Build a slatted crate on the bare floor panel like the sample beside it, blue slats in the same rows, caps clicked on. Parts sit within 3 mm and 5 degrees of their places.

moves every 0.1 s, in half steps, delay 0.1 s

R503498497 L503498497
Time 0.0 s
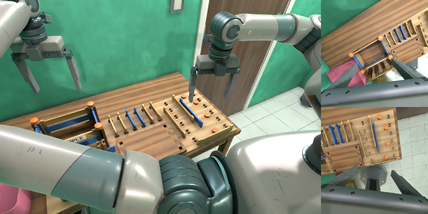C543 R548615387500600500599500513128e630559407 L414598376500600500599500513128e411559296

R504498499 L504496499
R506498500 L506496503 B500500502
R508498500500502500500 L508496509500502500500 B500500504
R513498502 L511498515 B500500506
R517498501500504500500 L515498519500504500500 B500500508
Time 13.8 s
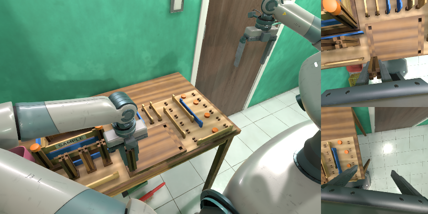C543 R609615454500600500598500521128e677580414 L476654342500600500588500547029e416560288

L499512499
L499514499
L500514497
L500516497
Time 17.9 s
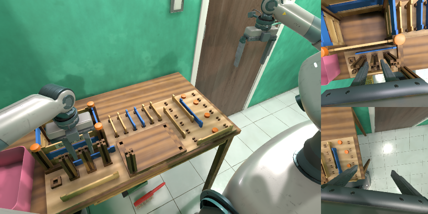C543 R609615453500600500598500521128e677580414 L432651345500600500588500547045e411568264

L501540499
hold
hold
L500502497
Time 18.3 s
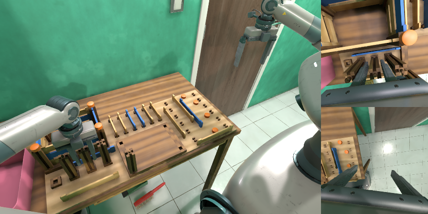C543 R609615453500600500598500521128e677580414 L433660345500600500589500546045e410571265

hold
L500500497500500500460
L500498497500500500460
L501498499500500500460
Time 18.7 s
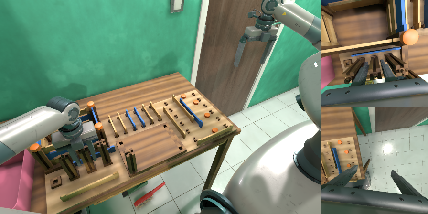C543 R609615453500600500598500521128e677580414 L433660345500600500589500546044e410572265

L500498497500500500490
L499496499500500500490
L499492499500500500490
L499474499
L500448497
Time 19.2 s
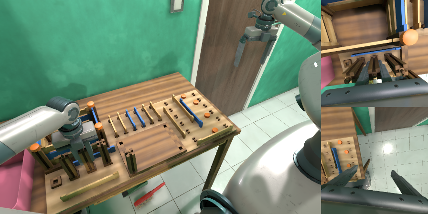C543 R609615453500600500598500521128e677580414 L433660345500600500589500546029e410572265

L500416497e509462495
L501386499e513448496
L508366503e516440499
L518356511e518436511
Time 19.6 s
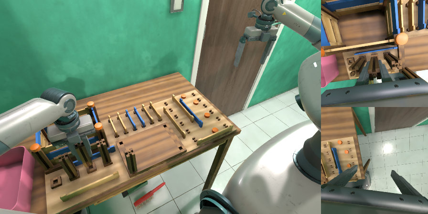C543 R609615453500600500598500521128e677580414 L432650345500600500589500547029e411567263

L533364521e520436528
L551380537e524434549
L573410552e527438573
L592442567e530444595
